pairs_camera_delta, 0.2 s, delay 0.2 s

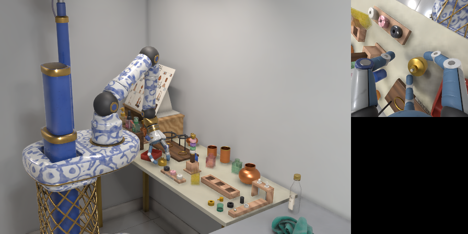R -60 213 2358, 32 93 -17, -48 32 82, 70, tips 0 -44 147, 37 22 146, -37 22 146. Base. Camera 996, 1 -95 -32

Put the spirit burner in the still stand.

position x=-1 y=+4 z=+1 rotation rx=+0.1 ry=+0.0 rz=+0.0 grip=-2 thumb thumb_x=+0 thumb_y=-6 thumb_z=+0 index index_x=-4 index_y=-3 index_z=+0 middle middle_x=+4 middle_y=-3 middle_z=+0 | base forward=+0 left=+0 turn_left=+0.0
